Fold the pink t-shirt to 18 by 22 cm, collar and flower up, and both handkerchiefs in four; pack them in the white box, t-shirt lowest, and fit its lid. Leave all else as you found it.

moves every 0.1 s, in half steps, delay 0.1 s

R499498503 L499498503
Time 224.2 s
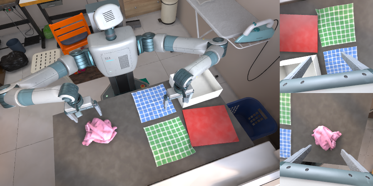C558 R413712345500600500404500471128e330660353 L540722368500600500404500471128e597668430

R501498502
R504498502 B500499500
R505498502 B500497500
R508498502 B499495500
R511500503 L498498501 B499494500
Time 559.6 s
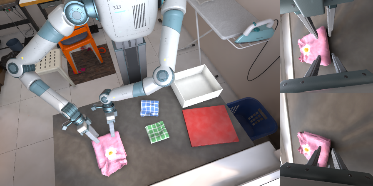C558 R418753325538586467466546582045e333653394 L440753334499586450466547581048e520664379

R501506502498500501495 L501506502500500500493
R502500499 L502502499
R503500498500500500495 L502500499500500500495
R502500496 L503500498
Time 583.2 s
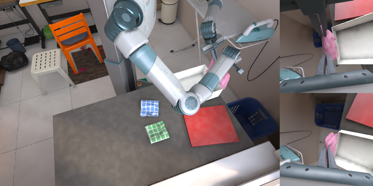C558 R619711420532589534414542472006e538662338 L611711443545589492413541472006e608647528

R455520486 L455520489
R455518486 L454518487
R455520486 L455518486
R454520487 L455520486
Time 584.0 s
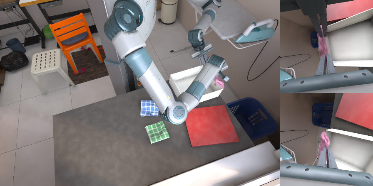C558 R604719415533588534414543472006e524667330 L597719438546589493414542472006e604658519

R466528489 L465530490e487522477
R469530490 L467530491
R470530492 L470530492
R472532491 L471532493
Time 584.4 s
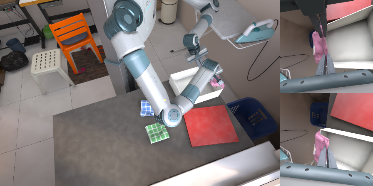C558 R598725413532588534414542472006e519670328 L591725436546589493414542472006e601662515

R473532492 L474532494
R474536494 L474534494
R475536493 L474536494
R475536493 L474536494
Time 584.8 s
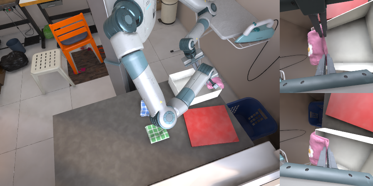C558 R595730412533588534414543472006e515671328 L587730435546589493414542472006e599666513

R474536491 L474536494
R473536492 L471536493
R469538490 L470538492e483522482
R467538491 L467538491e482522480
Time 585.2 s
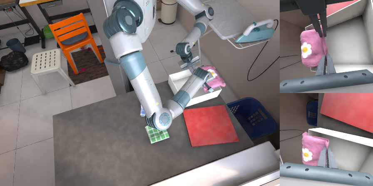C558 R590737411532588534414542472006e510674327 L582737434546589493414542472006e595670511

R467536491 L469536490e482522480
R478524494 L477524492e486516487
R487512498 L487512498
hold
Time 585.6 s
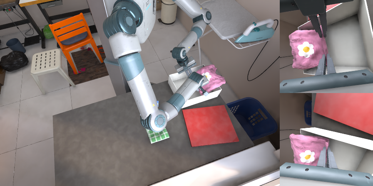C558 R585743409533588534414543472006e504676326 L578743432546589493414542472006e592675508

hold
hold
hold
hold
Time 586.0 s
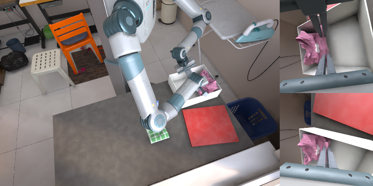C558 R585743409532588534414542472006e504676326 L578743432545589493414542472006e591675508

R501496502
L501498502
R501498502
hold
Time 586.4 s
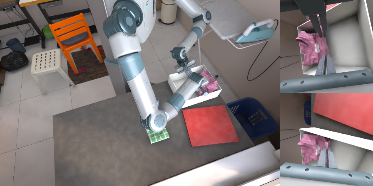C558 R585743409532588534414542472006e504676326 L578743432545589493414542472006e592675508

hold
R499498503
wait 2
R485504497498500504500 L485504497499500503500
R471508493497498506500 L471510493498500505500
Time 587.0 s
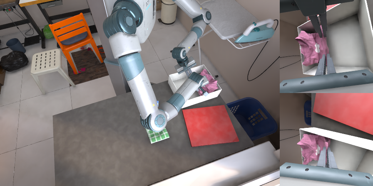C558 R585743409532588534414542472006e504676326 L578743432545589493414542472006e592675508

R461512488496498509500 L460514490496498509500
R458514487497500511500 L457514490497498511500
R458514487497500511500 L456514488497500511500
R459514489497500511500 L459512489497500511500
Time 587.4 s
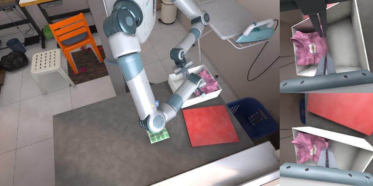C558 R579746407527591532411536471006e502675325 L571746430540591492412537471006e589677507

R462512489495498512500 L462512489495500512500
R465510490494498515500 L463510491494500515500
R467508491494498515500 L466508492494500515500
R467506491495500516500 L467506491494500517500e497502506
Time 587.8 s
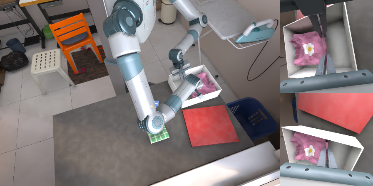C558 R572748405519593530409529470006e501675324 L565748428533594489409529470006e586680507

R467508491494500517500 L467508491494500517500e497502506
R467506491493500516500 L467508491495500516500e497502506
R470506492494500515500 L468508493496500514500e494506506
R473506492495500512500 L471504493495500512500e495506503
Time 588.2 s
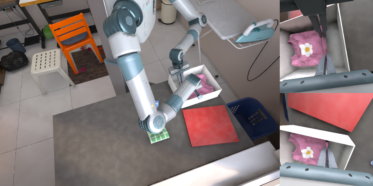C558 R566750403509596527407518469006e502674323 L558750426523596486407518469006e585681508

R475506493497500511500 L474504494496500509500e496506505
R475504493496500509500 L478504494496500509500
R475504493496500509500 L478504494498500508500
R478504494496498509500 L479504496498500508500
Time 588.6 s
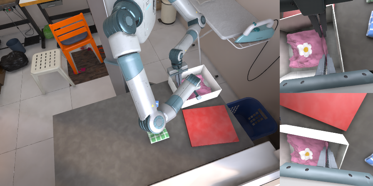C558 R562751401504597525406512469006e502673323 L554751424517597484406512469006e584682509

R485502497 L484502495
L491500500498500504500
hold
hold
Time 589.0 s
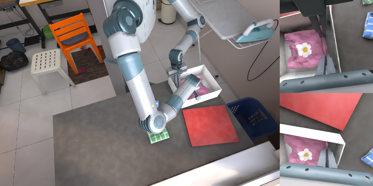C558 R560751401501597524406509468006e503673323 L552751424515597483406509468006e583683509

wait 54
L498500501
R500502500499500498500 L501504502502500499500
R501506502501500497500 L501506502502500496500
R501510502502500495500 L502508503502500495500
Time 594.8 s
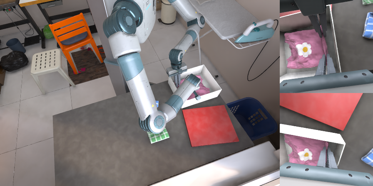C558 R560752401501597524406509468006e502673323 L553752424515597483406509469006e583683509

R502510503502500495510 L502508503502500495506
R504504502501500497503 L505506504
R506500503500502500506 L506500503500500500507
R506496503 L506496503
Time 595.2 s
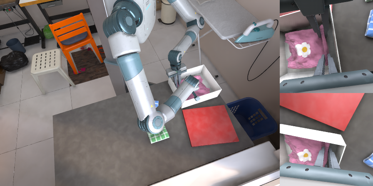C558 R561753401504597525406512468009e502674323 L553753424518597484406512469015e583683509

R505496504498500501507 L506494503498500501507
R505494504 L505494504
R505494504 L504496502
R504496502501500502500 L504496502501500502500
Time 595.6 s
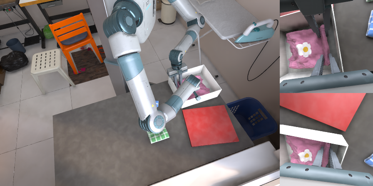C558 R562753401503597524406511468023e503674324 L554753424517597483406511469022e584683510

R501494502 L501496502
R498484501 L498484501
R497470502498500501500 L497472502498500501500
R497460502 L496460500
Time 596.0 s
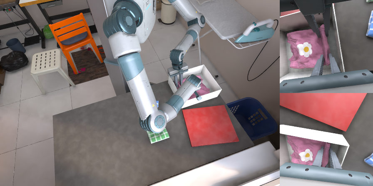C558 R562751401502597525406510469023e504673323 L555751424516597484406510469022e584682510

R498458501498500501500 L498458501498500501500
R498458501499500503500 L498458501499500503500e517482493
R497458499 L498458501499500503503
R497452499499500503500 L497452499
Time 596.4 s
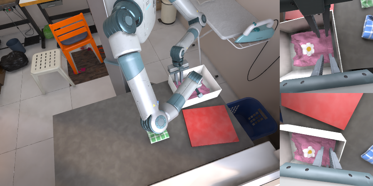C558 R562744401501597524406509469023e505671322 L554744424515597483405509469023e587679509

R497448499499500503503 L497448499499500503500
R497444499 L499444498
R499444498499500503500 L499444498499500503500
R499442498 L499444498
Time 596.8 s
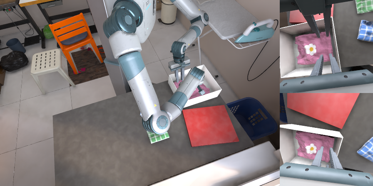C558 R562735401500597524405508469026e508667320 L554735424514597482405508469025e589677507

R500444500499500503504 L499444498499500503504
R499442498499500503500 L501442497
R499446498498500504500 L499446498499500503500e519478485
R497462499 L497464499e514482488
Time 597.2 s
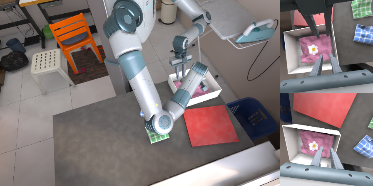C558 R562725400499597523405506469030e511663318 L554725423512598482405506469029e592674505

R498482501 L498482501
hold
hold
hold
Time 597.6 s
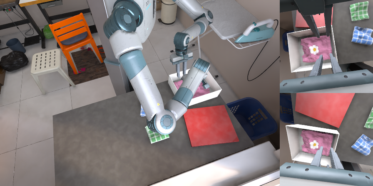C558 R562721400498597523405505468030e512662318 L554722423511598482405505469029e593673504

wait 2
R489500481498512504500 L484500495501488506503
R478500457493524508503 L468502488501476513500
R470502439491534512500 L456504483500468516500
R470502434491536512500 L455504482501466518500e476524477
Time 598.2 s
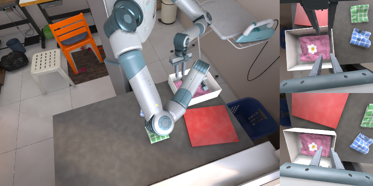C558 R560722395497598521403502477033e510661316 L551722421508598483408501460032e591675502

R470502434492536514500 L455504482501464518500e479518475
R469502437490536515500 L455502482501464518504e484512477
R471502436490536515500 L454504484499466519500e480516481
R472502438489536513504 L453502483499466519500e483514482
